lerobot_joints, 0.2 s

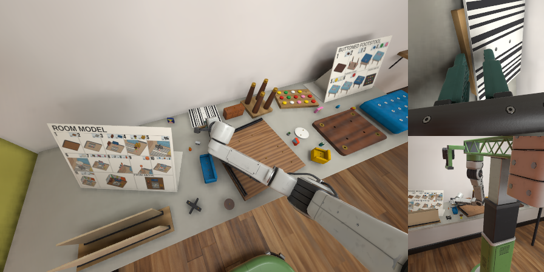R joints 56 31 -94 84 -4 -47 141, 941 -9 25, 74 0 -68, 68 0 74, 22. Torso joints 493. Base. Head -20 57. Camera 508 171 640, 51 -18 -84, -34 -94 0
{"j1.pos": 55.9, "j2.pos": 30.9, "j3.pos": -94.1, "j4.pos": 84.1, "j5.pos": -3.9, "j6.pos": -46.8, "j7.pos": 140.8, "grip.pos": 23, "t1.pos": 492.6, "forward.pos": 0.0, "left.pos": 0.0, "turn_left.pos": 0.0, "pan.pos": -20.0, "tilt.pos": 57.4}

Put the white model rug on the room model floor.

{"j1.pos": 54.5, "j2.pos": 31.3, "j3.pos": -93.1, "j4.pos": 82.6, "j5.pos": -4.1, "j6.pos": -45.5, "j7.pos": 141.5, "grip.pos": 23, "t1.pos": 492.6, "forward.pos": 0.0, "left.pos": 0.2, "turn_left.pos": 0.0, "pan.pos": -20.0, "tilt.pos": 57.4}
